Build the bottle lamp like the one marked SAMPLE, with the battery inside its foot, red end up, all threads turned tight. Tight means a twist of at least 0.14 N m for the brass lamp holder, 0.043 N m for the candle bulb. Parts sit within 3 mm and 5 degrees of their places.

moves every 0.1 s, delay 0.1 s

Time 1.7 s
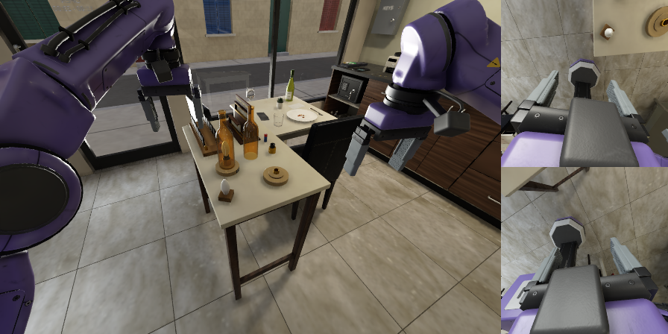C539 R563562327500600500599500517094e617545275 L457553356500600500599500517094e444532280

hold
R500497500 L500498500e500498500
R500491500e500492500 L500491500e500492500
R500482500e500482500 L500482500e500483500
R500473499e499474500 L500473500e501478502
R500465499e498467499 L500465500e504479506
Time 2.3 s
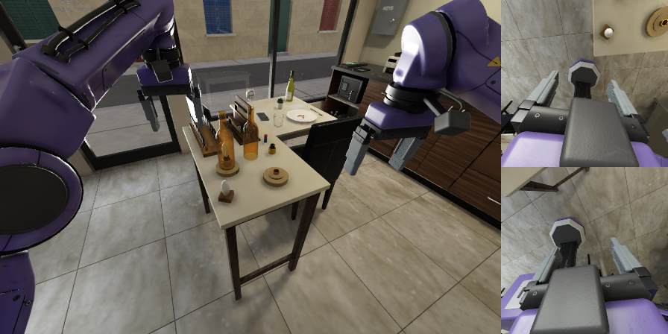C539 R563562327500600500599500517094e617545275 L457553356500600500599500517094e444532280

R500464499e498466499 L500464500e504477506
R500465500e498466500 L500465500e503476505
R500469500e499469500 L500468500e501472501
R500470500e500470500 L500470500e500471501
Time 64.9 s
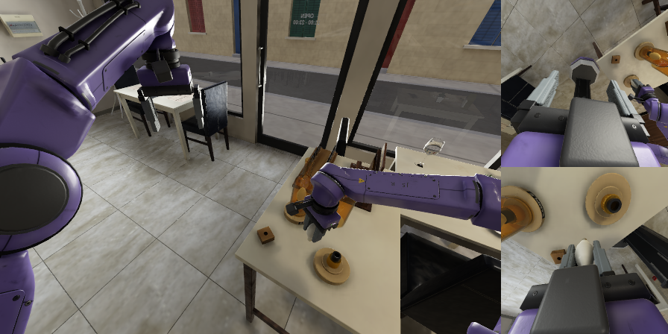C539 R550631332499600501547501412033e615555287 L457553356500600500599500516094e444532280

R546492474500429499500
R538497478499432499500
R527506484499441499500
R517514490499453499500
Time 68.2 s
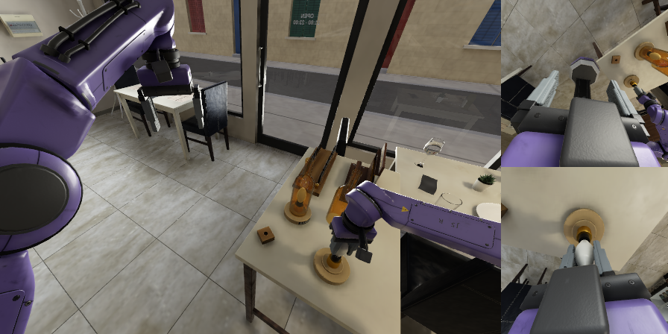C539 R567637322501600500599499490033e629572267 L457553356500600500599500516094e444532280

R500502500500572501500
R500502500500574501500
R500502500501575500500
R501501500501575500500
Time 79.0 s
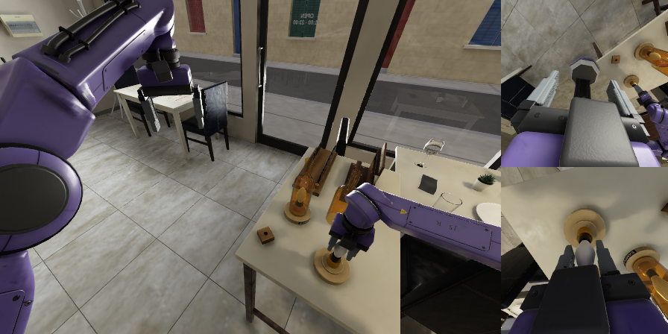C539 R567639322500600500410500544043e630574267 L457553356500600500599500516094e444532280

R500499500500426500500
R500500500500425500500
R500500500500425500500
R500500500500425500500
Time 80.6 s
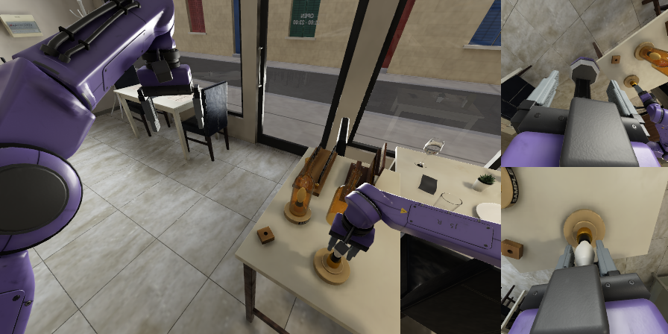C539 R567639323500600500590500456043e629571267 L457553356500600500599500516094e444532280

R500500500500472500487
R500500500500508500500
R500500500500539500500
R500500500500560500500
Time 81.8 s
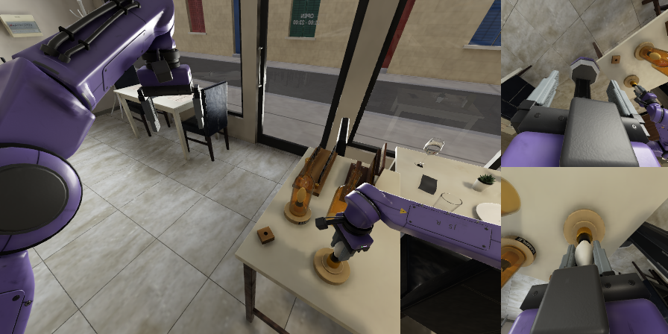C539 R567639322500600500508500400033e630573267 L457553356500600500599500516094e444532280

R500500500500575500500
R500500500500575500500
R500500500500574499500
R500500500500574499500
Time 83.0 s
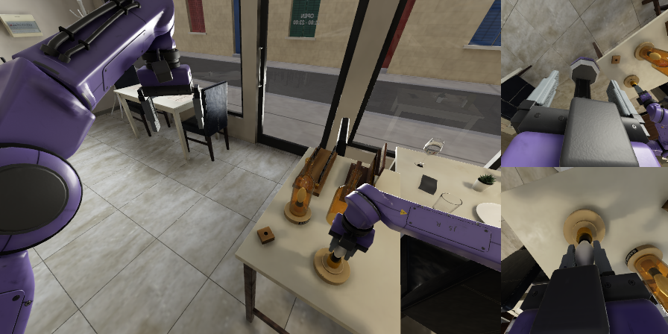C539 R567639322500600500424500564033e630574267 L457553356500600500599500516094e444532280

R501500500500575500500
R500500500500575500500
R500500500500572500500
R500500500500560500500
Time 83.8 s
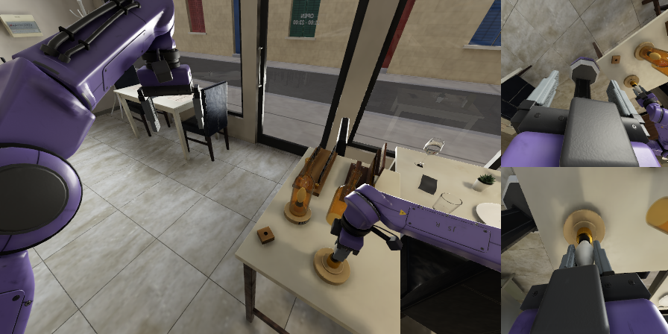C539 R567639322500600500546500589033e630575267 L457553356500600500599500516094e444532280

R500500500500524500500
R500500500500517500500
R500500500500510500500
hold
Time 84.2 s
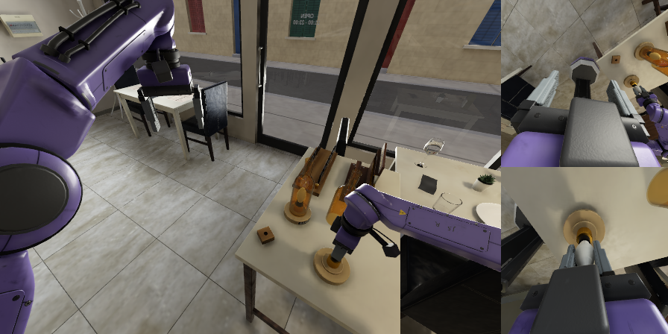C539 R567639322500600500568500574033e630575267 L457553356500600500599500516094e444532280

hold
hold
hold
R500500500500477500510
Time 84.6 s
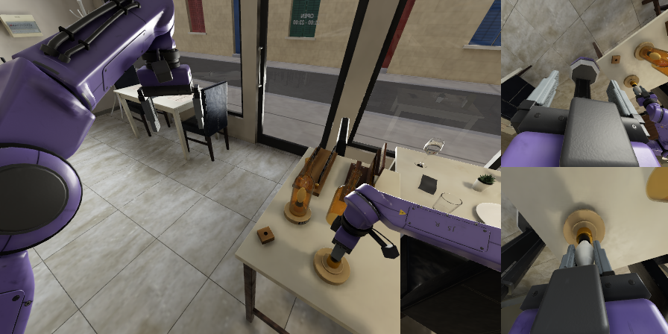C539 R567639322500600500570500571033e630575267 L457553356500600500599500516094e444532280

R500500500500454500500
R500500500500434500500
R500500500500425500500
R500500500500422500500
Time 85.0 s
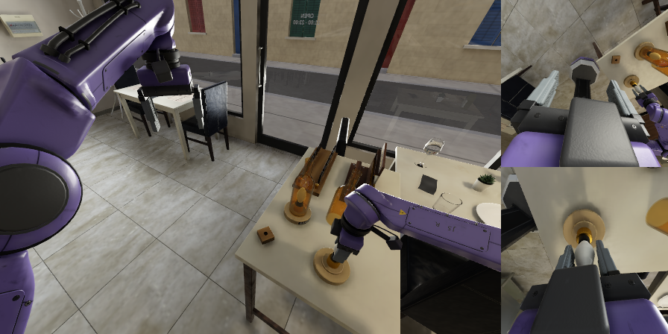C539 R567639322500600500533500594043e630575267 L457553356500600500599500516094e443532280

R500500499500421500500
R500500500500421500500
R500499500500421500500
R500500500500421500500
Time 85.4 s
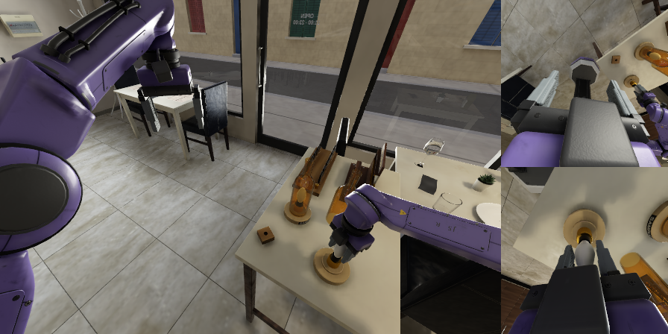C539 R567639322500600500453500588043e630574267 L457553356500600500599500516094e443532280

R500500500500421500500
R500500500500421500500
R500499500500421500500
R500500500500421500500
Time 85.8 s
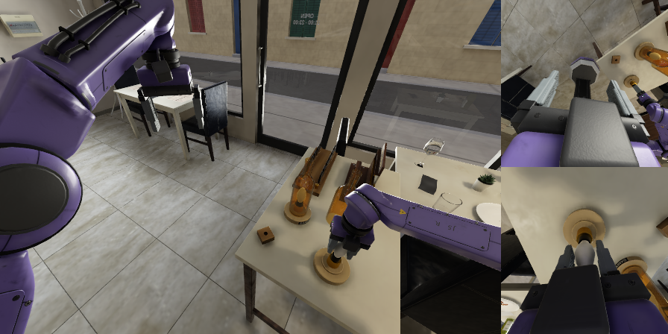C539 R567639322500600500403500525043e630574267 L457553356500600500599500516094e444532280

R500500500500425500500
R500500500500444500500
R500500500500471500487
R500500499500509500500
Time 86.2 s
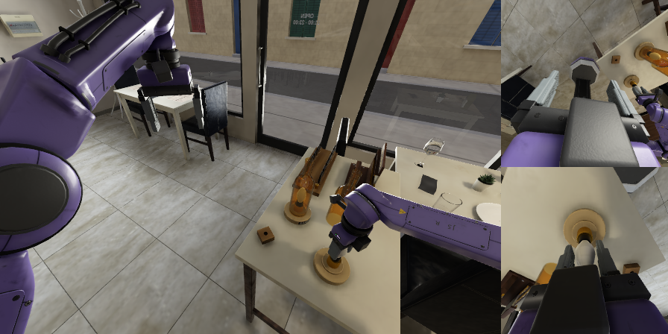C539 R567639323500600500411500454043e629573268 L457553356500600500599500516094e444532280

R500500499500541500500
R500500500500564500500
R500500500500574500500
R500500500500578500496
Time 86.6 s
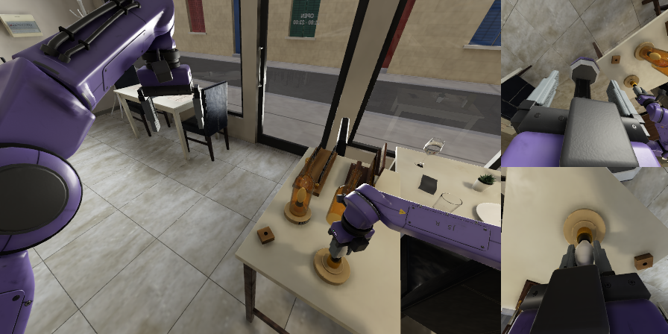C539 R567639322500600500401500489034e629573267 L457553356500600500599500516094e444532280

R500500500500579500500
R500500500501579500500
R500500500501579500500
R500500500501579500500
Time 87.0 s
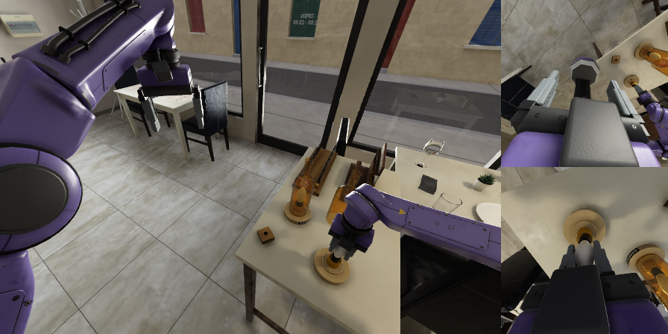C539 R567640322500600500425500566033e629574268 L457553356500600500599500516094e444532280

R500500500500578500500
R500501500500570500500
R500501500500560500500
R500501500500547500500
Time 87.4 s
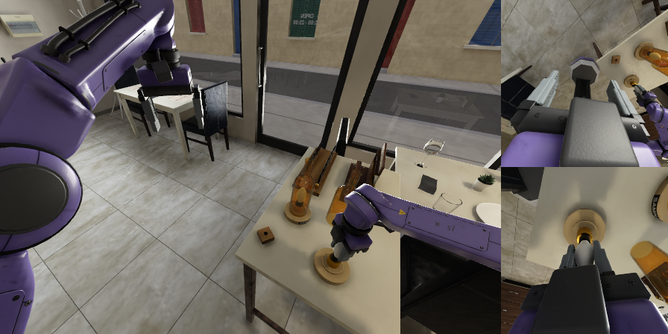C539 R567640322500600500494500600033e630574268 L457553356500600500599500516094e444532280

R500501500500536500500
R500501500500528500500
R500501500500521500500
R500501500501514500500
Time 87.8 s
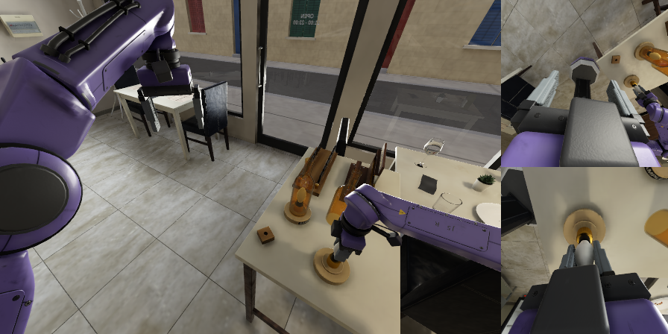C539 R567640322500600499533500594033e630574268 L457553356500600500599500516094e444532280

hold
R500501500500504500505
hold
hold
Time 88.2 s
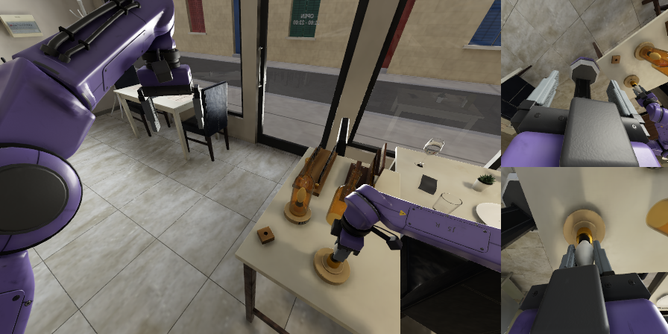C539 R567640322500600500541500591033e630575267 L457553356500600500599500516094e444532280

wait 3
R500501500500501500512
R500499500500501500540
R500488500500505500540
R500474500500510500528
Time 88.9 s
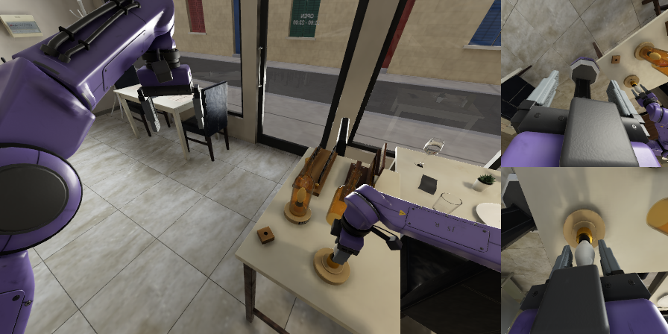C539 R567640322500600500542500591066e630575267 L457553356500600500599500516094e444532280

R500460500500516500500
R500453500500521500500
R501450504500523500500
R504450511500525500500
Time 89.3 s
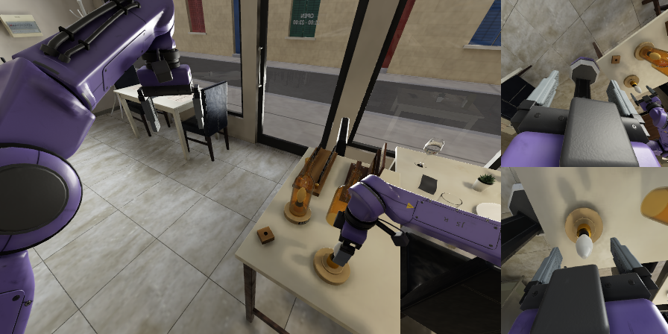C539 R567631322500600500553500585094e630574267 L457553356500600500599500516094e443532280

R511453526500525500500
R518458541500525500500
R523462553500525500500
R526465560500525500500
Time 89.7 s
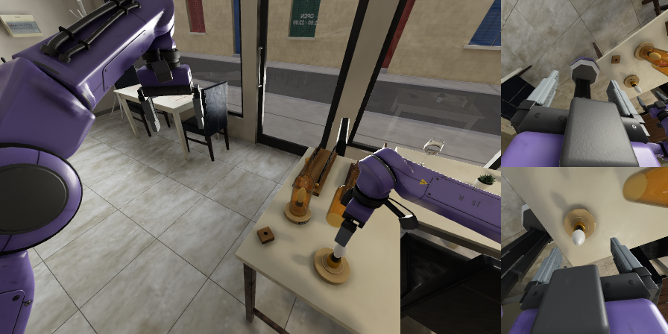C539 R570616328500600500573500568094e628568269 L457553356500600500599500516094e444532280

R528467564500522500500
R529468565500518500500
R529467565501512500500
R528468564
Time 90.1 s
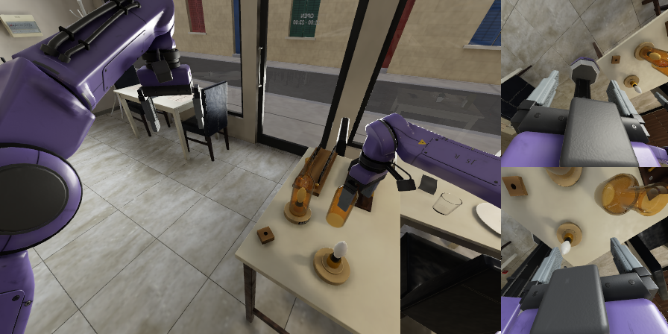C539 R578606347500600499588501548094e622558277 L457553356500600500599500516094e443532280

R525472557
R520477547
R513485531
hold
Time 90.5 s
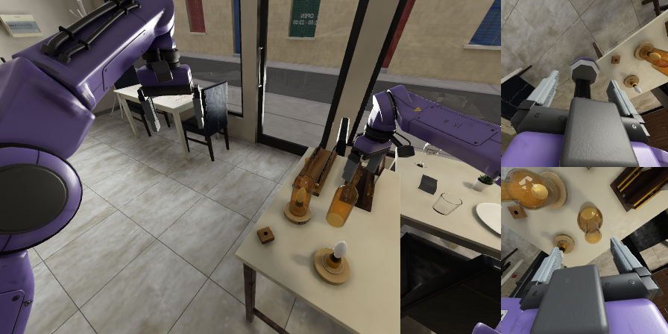C539 R586596365499600499591501543094e613550286 L457553356500600500599500516094e444532280

hold
hold
hold
hold
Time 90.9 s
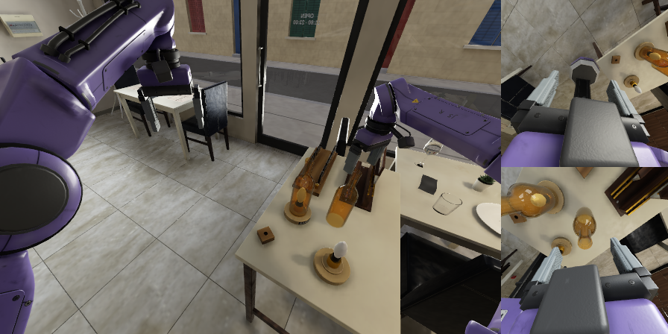C539 R587594369500600500590500543094e610549289 L457553356500600500599500516094e444532280

R500508500
R500516500
R500524500
R501528500
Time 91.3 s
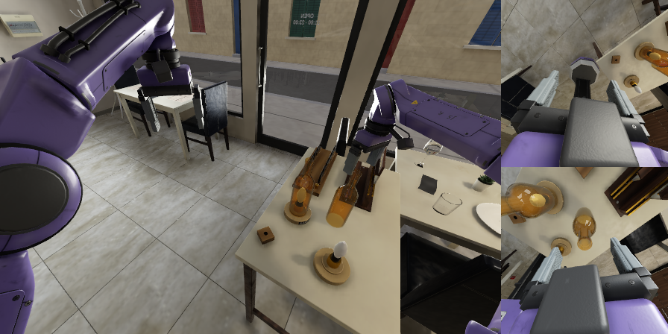C539 R587596369500600500590500543094e611549289 L457553356500600500599500516094e444532280

R500529500
R500529500
R500528499
R500526499
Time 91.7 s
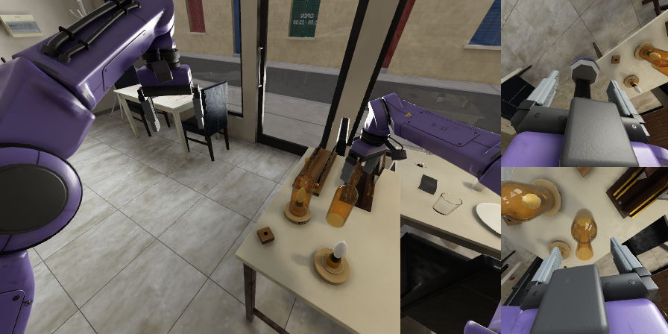C539 R587605369500600500590500543094e612553289 L457553356500600500599500516094e443532280

R500519500
R500511500
hold
hold
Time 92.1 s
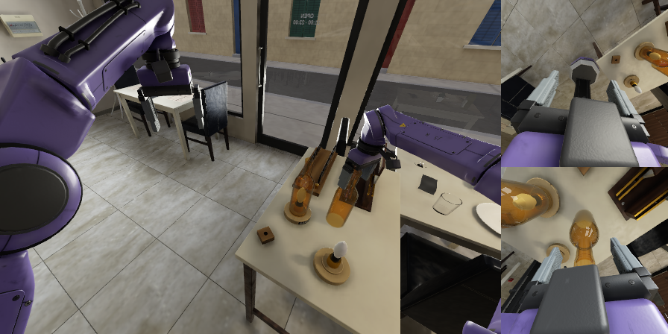C539 R587611369500600500590500543094e613555289 L457553356500600500599500516094e443532280

hold
R499500499499500500460
R499500499499500500460
R499500499499500500460
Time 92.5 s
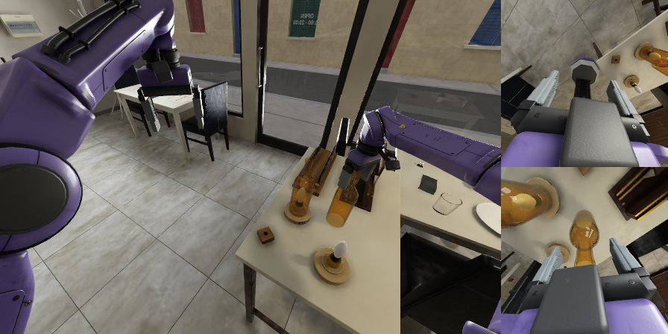C539 R587612369500600500590500543076e613555289 L457553356500600500599500516094e444532280

R500500500500500500471
hold
hold
hold
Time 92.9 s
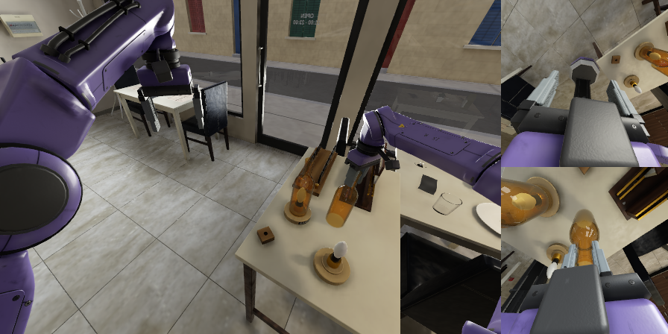C539 R587612369500600500590500543029e613555289 L457553356500600500599500516094e444532280

R500498500500499500494
R500487500500495500500
R499475499500489500500
R498461496500481500500
R495452491501474500500
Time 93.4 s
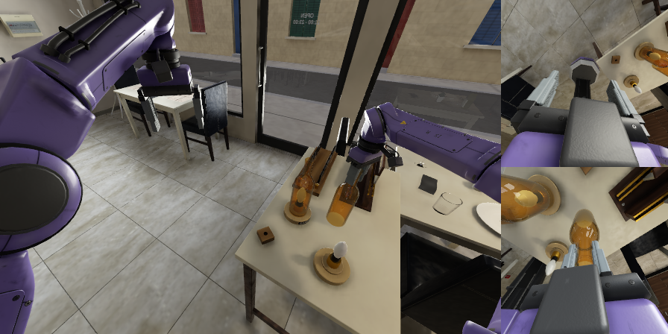C539 R587608369500600499588501548029e612554289 L456553356500600500599500516094e443532279

R491447482501470500500
R487445473501468500500
R483445463500468500500
R481444457500467500500
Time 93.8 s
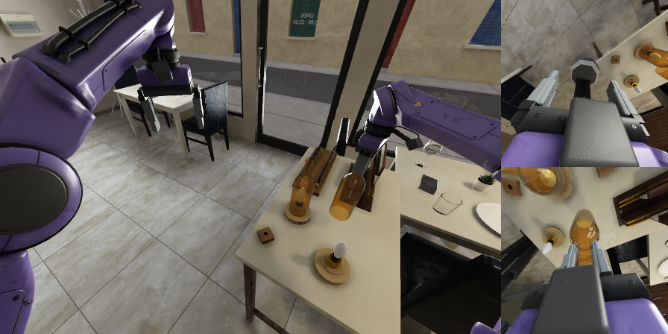C539 R585593364500600500569500573029e612549286 L457553356500600500599500516094e444532279

R479444454500467500500
R479444453500467500500
R478444453500467500500
R478445452500468500500
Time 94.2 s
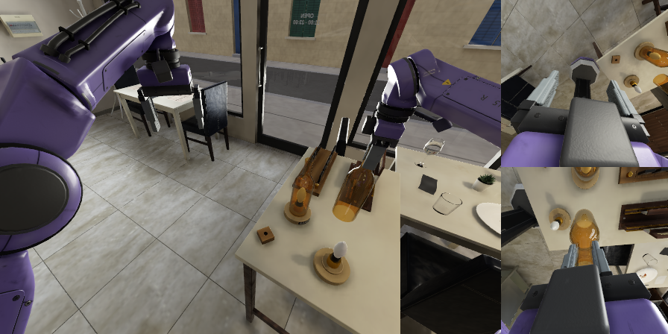C539 R579576351500600500540500592029e614543278 L457553356500600500599500516094e443532280

R476452448500468500500e502486476
R475462444500468500500e507495478
R474482443499467500500e514509484
R477500447499468500500e518520490
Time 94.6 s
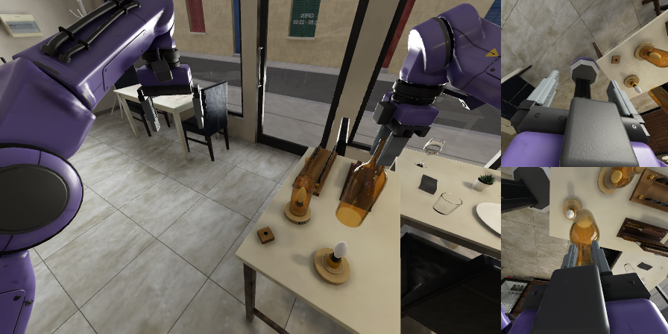C539 R572562335500600500507500600029e615538271 L456553356500600500599500517094e444532280

R483518460499471500500e519529498
R489527475500477500500e518532502
R495524488500485501500
R497515495
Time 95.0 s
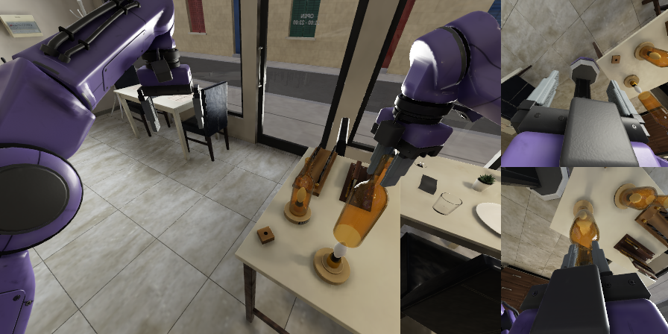C539 R567567323501600500478500597029e620545269 L457553356500600500599500516094e444532280

hold
hold
hold
hold
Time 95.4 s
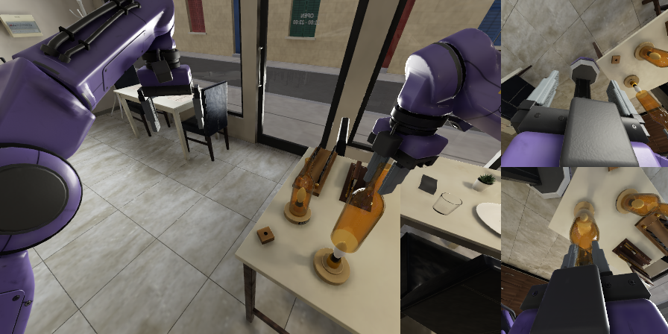C539 R566570322500600500473500596029e622549269 L457553356500600500599500516094e443532280

R503506500
R506513500
R506523499e508520501
R504531499e509524501
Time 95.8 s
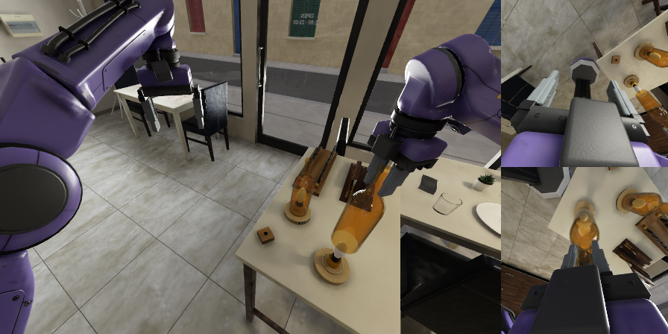C539 R567572322500600500473500596029e623550269 L457553356500600500599500516094e444532279

R502540499e509528502
R500546500
R500549500
R500550499
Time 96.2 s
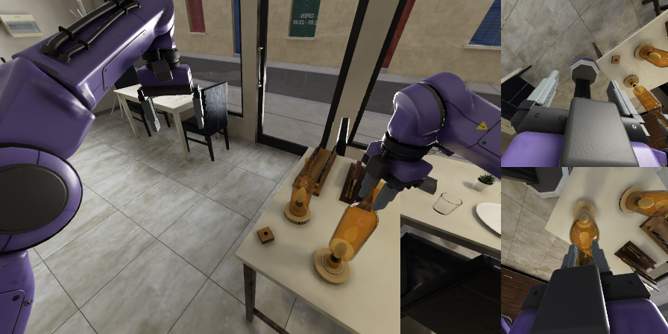C539 R568584322500600500473500596029e626558269 L457553356500600500599500517094e443532280

R500547498
R500542498
R499528499
R499516499
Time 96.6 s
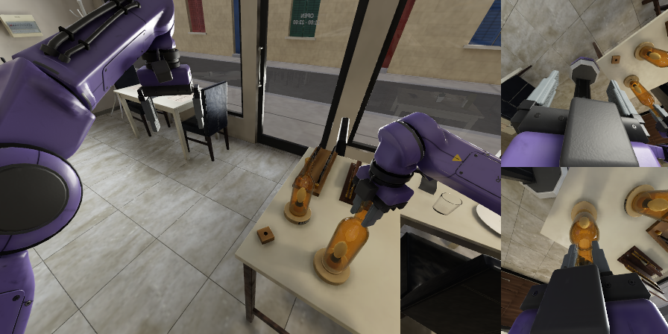C539 R568599322500600500474500596029e628566268 L457553356500600500599500516094e443532280

hold
hold
hold
hold
R499499500
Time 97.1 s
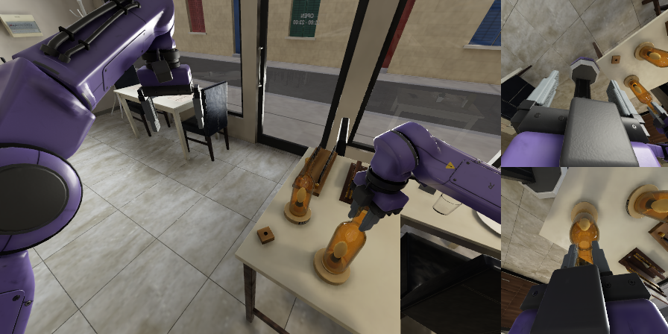C539 R568601322500600500473500596029e629568268 L457553356500600500599500516094e443532280

R498500500500500499500
R497501500
R498503500
R498505500
R499506500
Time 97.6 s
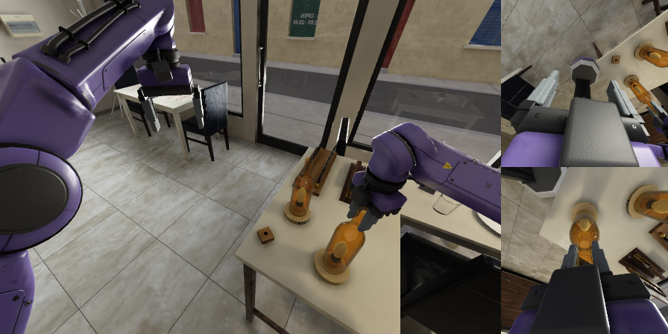C539 R568602322501600500473500596029e628567268 L457553356500600500599500516094e444532280

R500506500
R500506500
R500506499
R500506499
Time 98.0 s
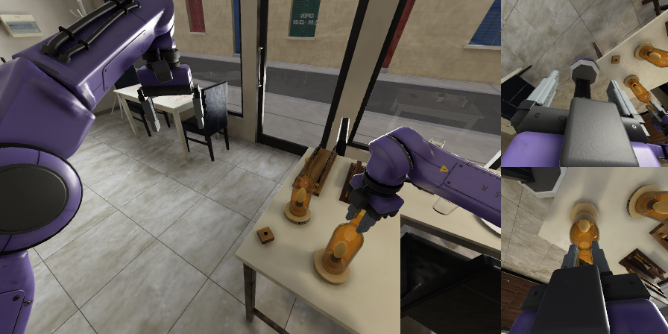C539 R567604322501600500473500596029e628568268 L457553356500600500599500516094e443532280

R500505499
hold
hold
hold
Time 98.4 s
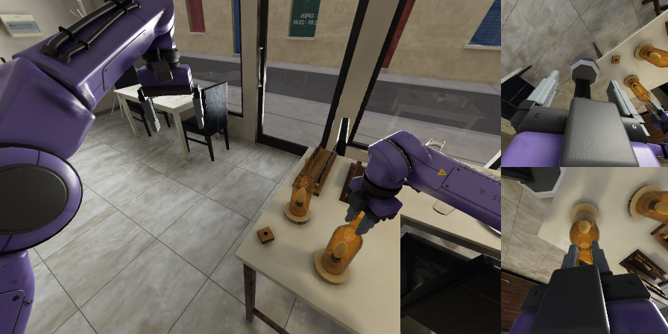C539 R568606322500600500474500596029e629569268 L457553356500600500599500516094e444532280

R500501500500500500510
R500501500500500500509
hold
R500498500500500500540
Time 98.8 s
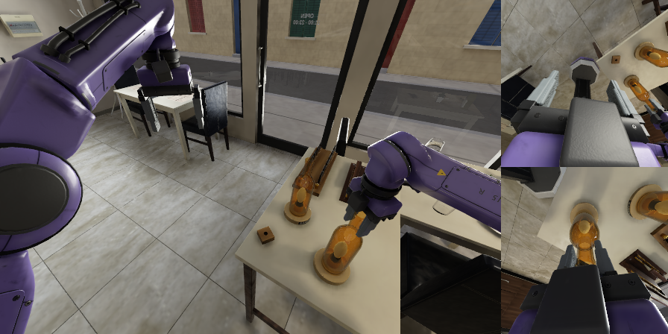C539 R568606322500600500473500596038e629569268 L457553356500600500599500516094e443532280

R499488500500500500540
R499476500500500500538
R499463500
R501456500
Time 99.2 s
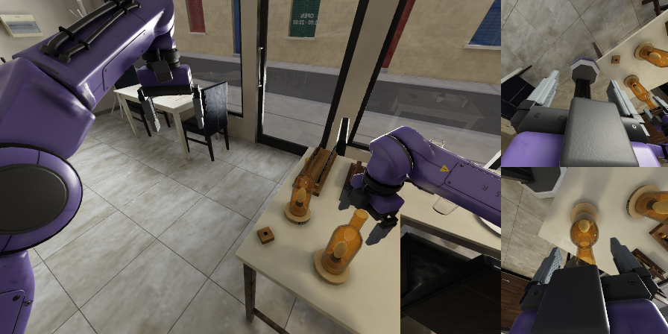C539 R567602322500600500473500596094e628568268 L457553356500600500599500516094e443532280

R507452503
R515454506
R530462513
R543472519
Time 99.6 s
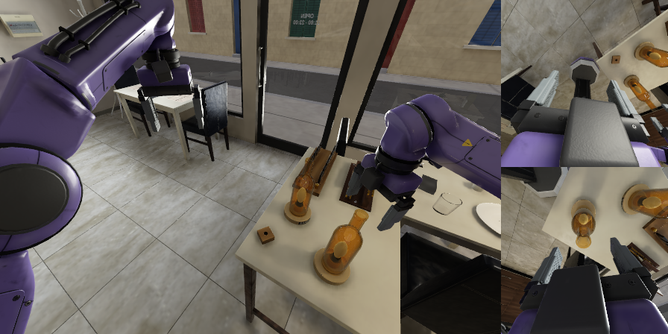C539 R570588323500600500473500596094e627562269 L457553356500600500599500516094e444532280

R547482521
R543488519
R530494513
R516497507
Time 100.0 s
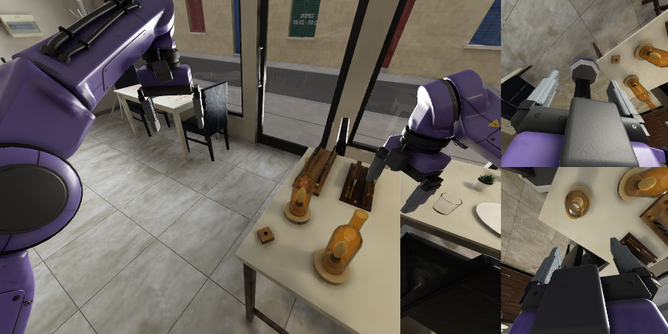C539 R583582329500600500473500596094e627561267 L456553356500600500599500516094e443532280

hold
hold
hold
hold
